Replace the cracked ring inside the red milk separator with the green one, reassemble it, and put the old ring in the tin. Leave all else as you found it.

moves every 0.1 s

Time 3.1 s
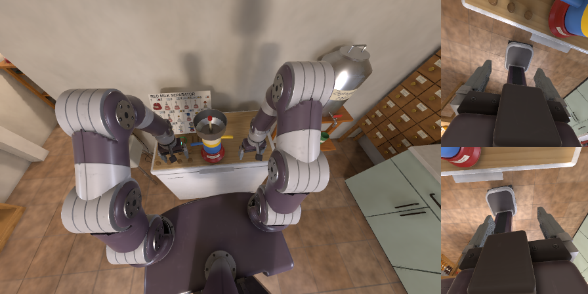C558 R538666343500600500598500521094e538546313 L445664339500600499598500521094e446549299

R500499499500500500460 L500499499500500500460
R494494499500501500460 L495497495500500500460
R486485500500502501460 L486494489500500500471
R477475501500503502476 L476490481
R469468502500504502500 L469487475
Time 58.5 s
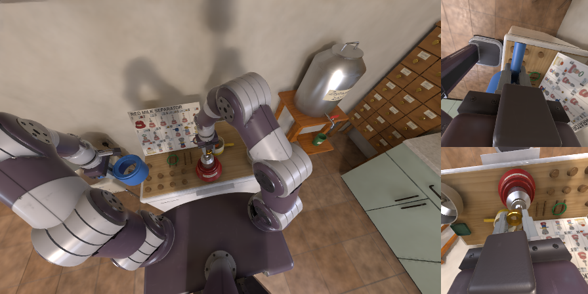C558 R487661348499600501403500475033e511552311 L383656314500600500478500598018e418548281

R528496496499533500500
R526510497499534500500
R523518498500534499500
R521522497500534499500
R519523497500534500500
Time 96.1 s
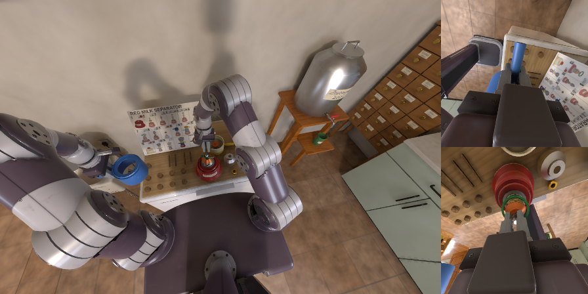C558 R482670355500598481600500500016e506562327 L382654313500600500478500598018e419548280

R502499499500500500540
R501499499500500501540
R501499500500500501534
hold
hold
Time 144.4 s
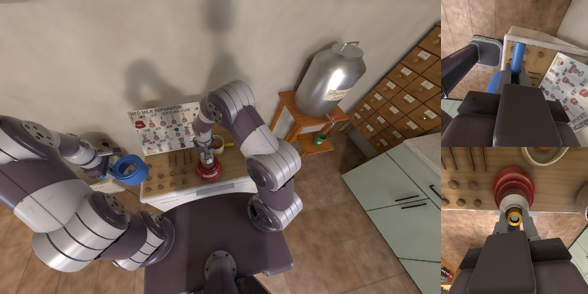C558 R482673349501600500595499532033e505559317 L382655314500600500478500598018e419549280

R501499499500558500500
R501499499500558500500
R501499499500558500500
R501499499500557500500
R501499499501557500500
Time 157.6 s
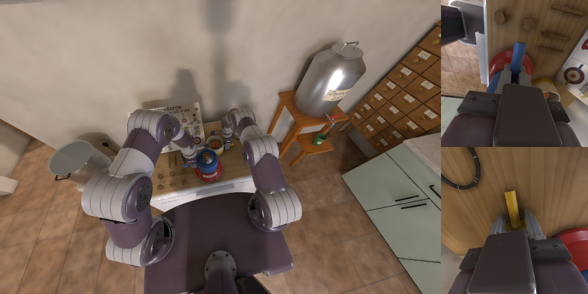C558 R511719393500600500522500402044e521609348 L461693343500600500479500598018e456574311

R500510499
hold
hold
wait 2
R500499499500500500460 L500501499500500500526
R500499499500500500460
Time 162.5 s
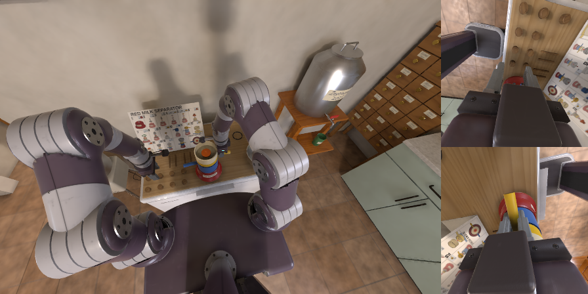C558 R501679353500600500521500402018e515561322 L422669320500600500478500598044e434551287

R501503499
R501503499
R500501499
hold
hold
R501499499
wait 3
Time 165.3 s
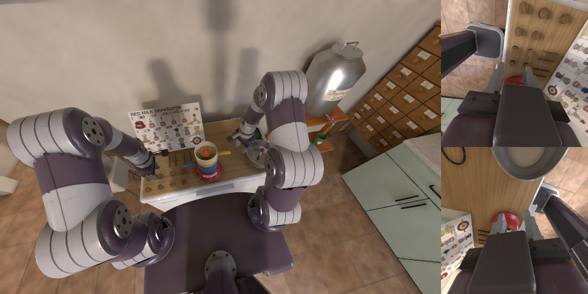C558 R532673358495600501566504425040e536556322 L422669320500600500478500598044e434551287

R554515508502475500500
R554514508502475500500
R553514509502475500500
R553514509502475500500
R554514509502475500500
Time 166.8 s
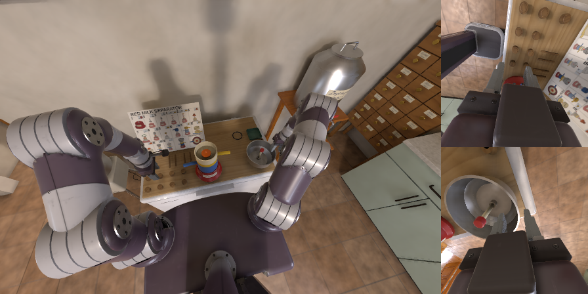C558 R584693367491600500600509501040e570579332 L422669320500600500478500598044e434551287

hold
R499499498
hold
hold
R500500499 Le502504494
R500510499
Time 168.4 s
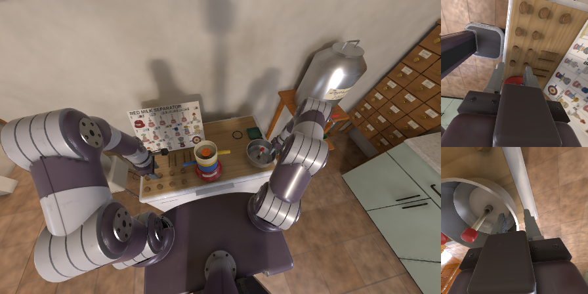C558 R585701367491600500600509501040e571585334 L422667320500600500478500598044e434550286

hold
hold
hold
hold
hold
R499492499
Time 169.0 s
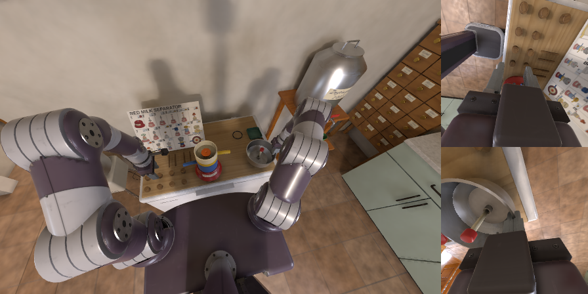C558 R584701366492600500600508501003e571585334 L422667320500600500478500598044e434550286

R498480499
R492466498
R481458494
R472455492
R466457491
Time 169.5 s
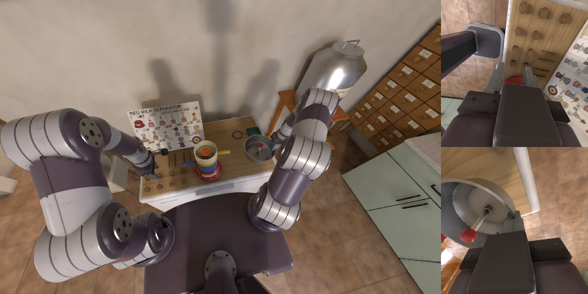C558 R578685365492600500600508501003e564571329 L422667320500600500478500598044e434550286

R464459491
R463460490
R463460490
R463460490
R463460491
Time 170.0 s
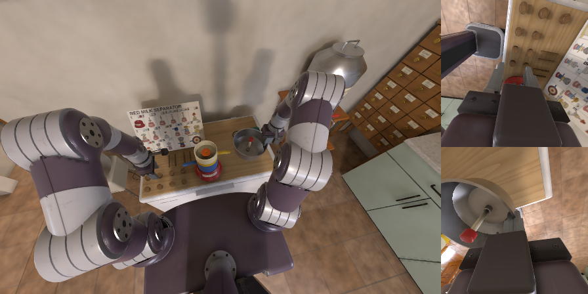C558 R559665361492600500600508501003e551554319 L422667320500600500478500598044e434550286

R463459491
R463460490
R463460490
R463460491
R462461491
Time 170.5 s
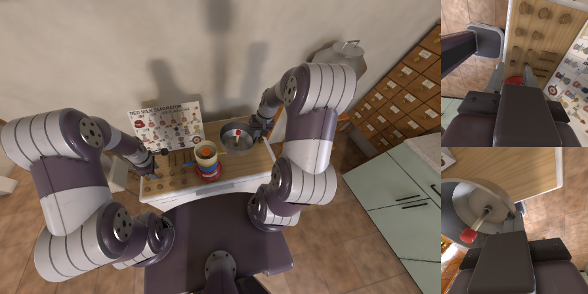C558 R543647358493600500600507501003e541543305 L422667320500600500478500598044e435550286

R459464489499500501500
R457468489
R454475489
R451484488
R450494487
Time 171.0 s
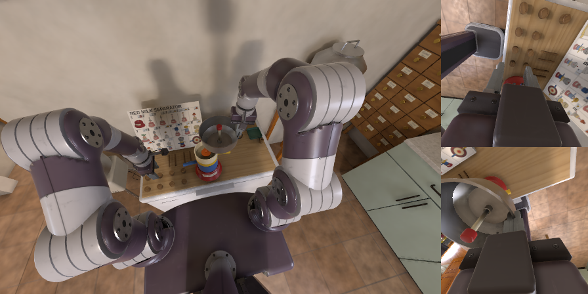C558 R518631353493600500600507501003e534538295 L422667320500600500478500598044e435550286

R452505487
R462514490
R479519494
R493516498
R499508499
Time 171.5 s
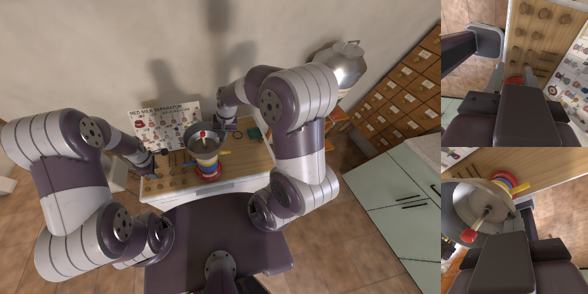C558 R503638349492600499600508501003e528540298 L422667320500600500478500598044e435550286

hold
hold
hold
R500499499
R501501499
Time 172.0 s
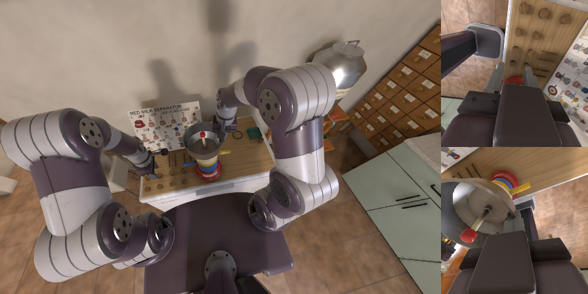C558 R502639349492600499600508501003e528540299 L422667320500600500478500598044e435550286

R502503499
R502503498
R501503498
R500503498
R500503499
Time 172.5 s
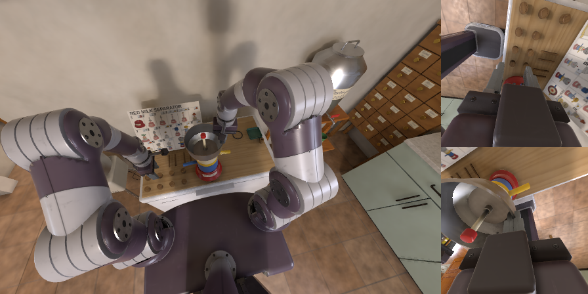C558 R503641349492600499600508501003e527541300 L422667320500600500478500598044e435550286

R500503499
R500502499
hold
hold
R501500498500500500516
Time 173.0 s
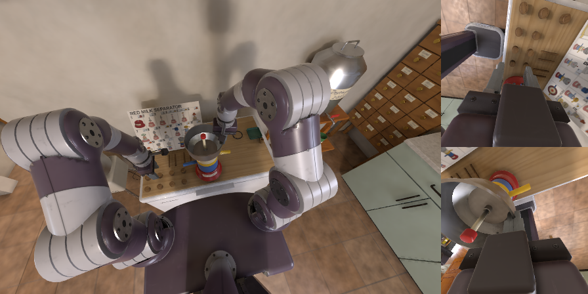C558 R503643349492600500600508501003e527541300 L422667320500600500478500598044e435550286

hold
hold
hold
R500492500
R501478501
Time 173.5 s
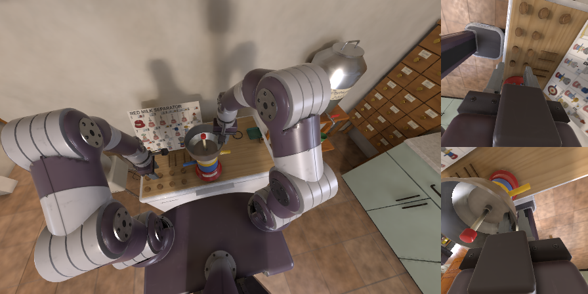C558 R503642349492600500600508501019e527541300 L422667320500600500478500598044e435550286

R504472511502498500500
R510478530504495501500
R515493545506493501500
R517510550507492501500
R515526548508491501500
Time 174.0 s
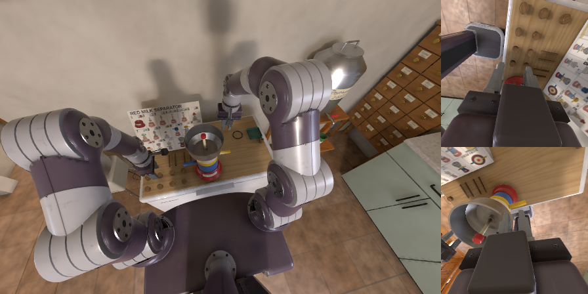C558 R508635366490599506599509511019e529542306 L422667320500600500478500598044e435550286

R513537541508492501500
R511543535509492501500
R510546530509492501500
R510547529509492501500
R510547529508492501500
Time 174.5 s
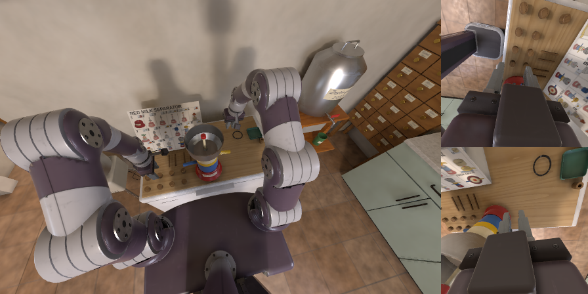C558 R513655383487598516596509525019e530555323 L422667320500600500478500598044e435550286

R510548529508492501500
R509548529509493501500
R509549529509493501500
R509547529509492501500
R509547529509492501500
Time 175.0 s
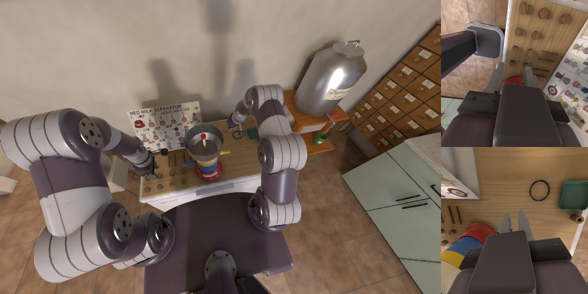C558 R519682400482595527591506541019e533576338 L422667320500600500478500598044e435550286

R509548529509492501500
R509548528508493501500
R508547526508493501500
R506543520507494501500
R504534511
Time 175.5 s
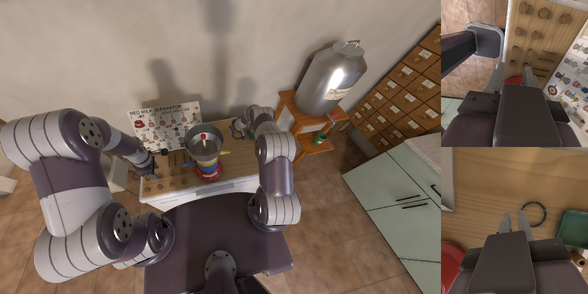C558 R523707414476591535585501553019e537604345 L422667320500600500478500598044e435550285

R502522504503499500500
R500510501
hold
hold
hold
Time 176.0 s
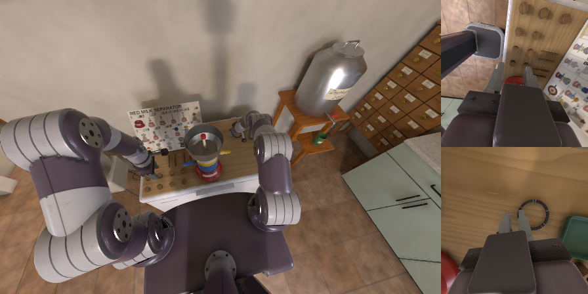C558 R523713415476590537584500554019e537611346 L422667320500600500478500598044e435550286

hold
hold
R499495506
R498491514
R496490522
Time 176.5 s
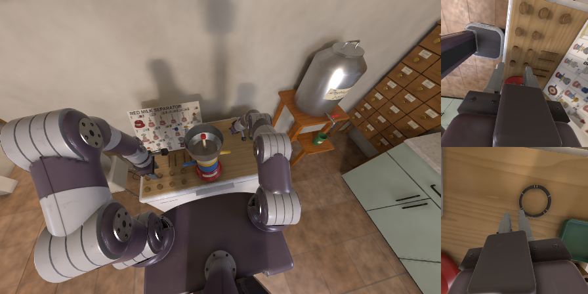C558 R523711419476590537584500554019e537612347 L422667320500600500478500598044e435550286

R495492526500499500500
R497500519
R499507508
R500507501
hold
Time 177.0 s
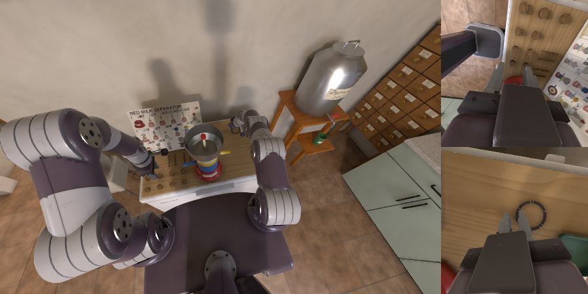C558 R522712426476590536584500555019e536619349 L422667320500600500478500598044e435550285

hold
hold
R501506500
R501513500
R501514499
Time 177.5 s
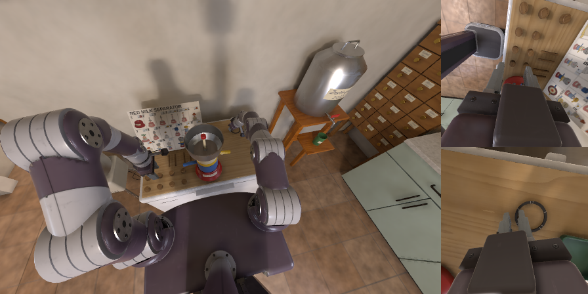C558 R522715427476590536584500555019e536622349 L422667320500600500478500598044e435550286

R500510499
R500505499
hold
hold
hold
R500500499500500500481
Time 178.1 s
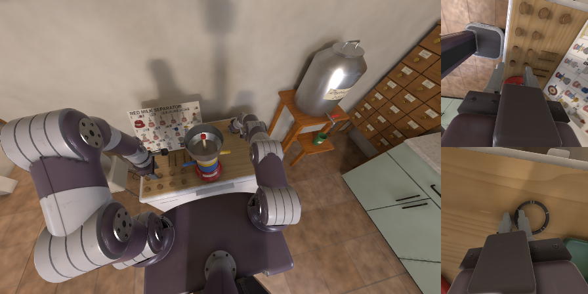C558 R522718427476590537584500555019e536626349 L422667320500600500478500598044e435550286

hold
hold
hold
hold
hold
R500493498
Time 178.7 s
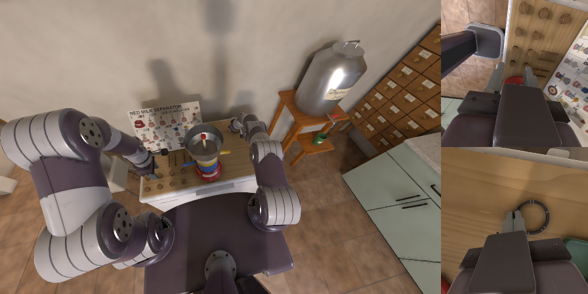C558 R522718427476590537584500555005e536626349 L422667320500600500478500598044e435550286

R500480499
R507471499499502501500
R520472495498504504500
R532479493497506506500
R540487492496507508500
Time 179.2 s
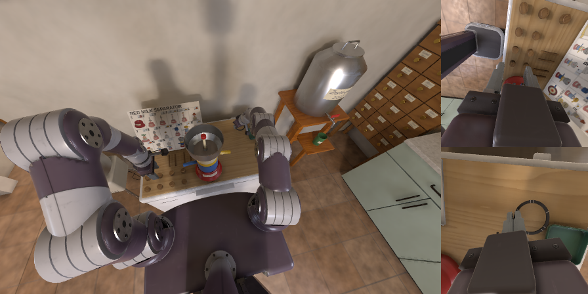C558 R531707425473589536587507549005e542614349 L422667320500600500478500598044e435550286

R544493491495508508500
R544494492495508508500
R542495492495508508500
R540497492496508508500
R533502493497506506500
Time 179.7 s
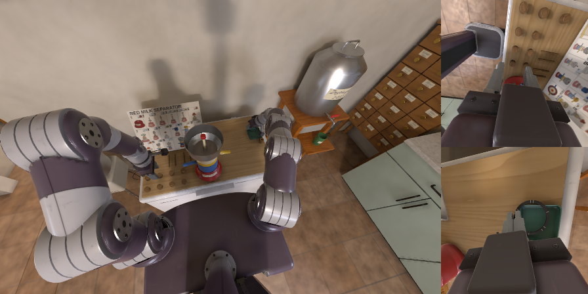C558 R553705421465587533591523535005e557614347 L422667320500600500478500598044e434550286

R520511495498503504500
R509517498
R502519499500501500500
R500513499
R499507498
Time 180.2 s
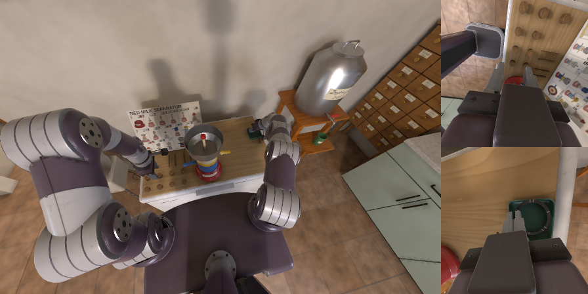C558 R557713420463587533591526533005e561624346 L422667320500600500478500598044e434550286

hold
hold
hold
R499488498
R499478498
R499476496
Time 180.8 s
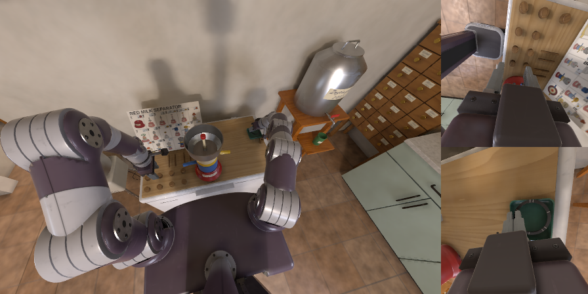C558 R557710420464587533591526533005e560619346 L422667320500600500478500598044e434550286

R498485493
R499498494
R499511496
R500517498
R500516499
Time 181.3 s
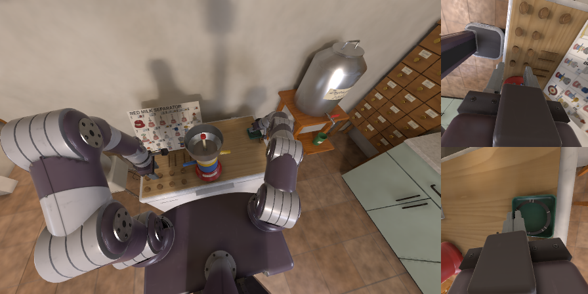C558 R556710418463587533591526533005e560619346 L422667320500600500478500598044e434550286

R500508499
hold
hold
hold
R499499499500500500540
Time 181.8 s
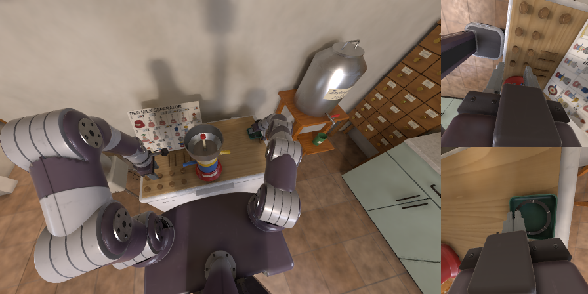C558 R556712418463587533591526533005e561621346 L422667320500600500478500598044e434550286

R500499499500500500540
R500499499500500500533
hold
R499497499
R499488499
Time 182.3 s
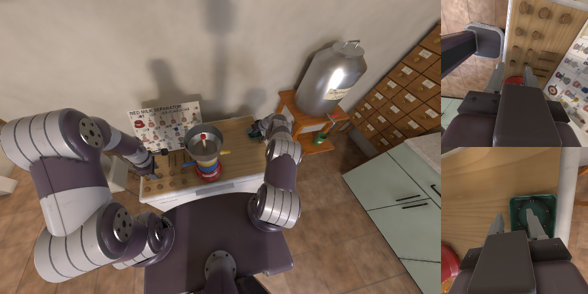C558 R556712418463587533591526533050e560621346 L422667320500600500478500598044e434550286

R498478497500499499500
R494472493499495496500
R489471489498491494500
R485472486498488491500
R483474484497487490500
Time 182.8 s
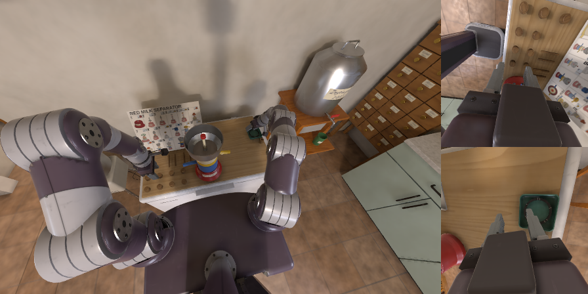C558 R553700415467590528589519542050e557605346 L422667320500600500478500598044e434550286

R483476483496486489500
R483477483496485489500
R483476483496485490500
R484475483496486490500
R484476483496486489500
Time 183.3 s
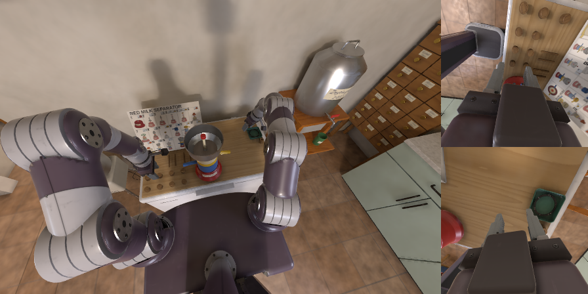C558 R544688407479597516578507562050e548590344 L422667320500600500478500598044e434550286

R485477485497487490500
R488481488497489492500
R491487491498492494500
R495493494
hold
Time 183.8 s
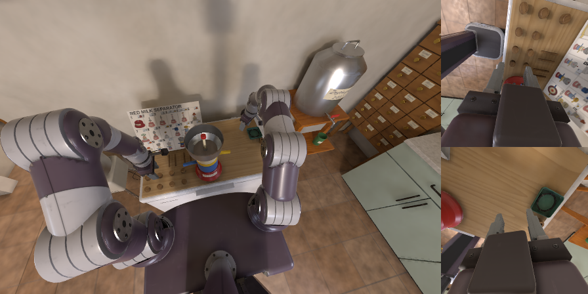C558 R539680403490599510567500574050e542581342 L422667320500600500478500598044e435550286

hold
hold
hold
hold
hold
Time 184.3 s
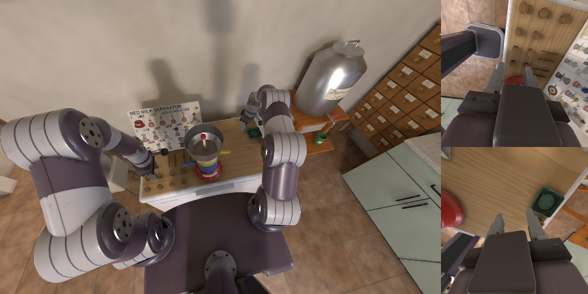C558 R539680402489599510567500574050e541581342 L422667320500600500478500598044e435550286

hold
hold
hold
hold
hold
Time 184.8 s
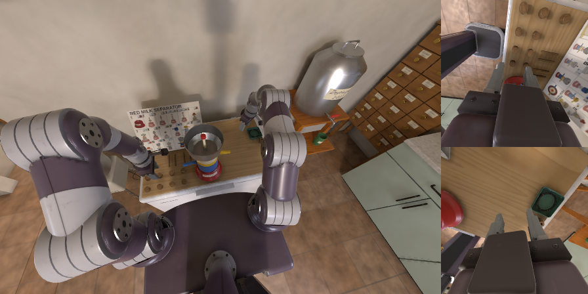C558 R539680402489599510567500574050e541581342 L422667320500600500478500598044e435550286

done
